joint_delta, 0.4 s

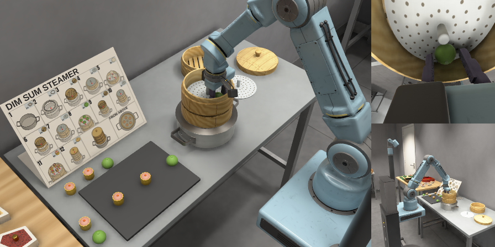R joints -3 31 -1 112 -9 43 -11, 528 15 188, 1 0 -100, 0 -100 0, 47. Torso joints 535. Base. Camera -119 817 1085, 49 -51 -70, -72 -70 1

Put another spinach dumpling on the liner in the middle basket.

R476433496454453637487508 B500500500
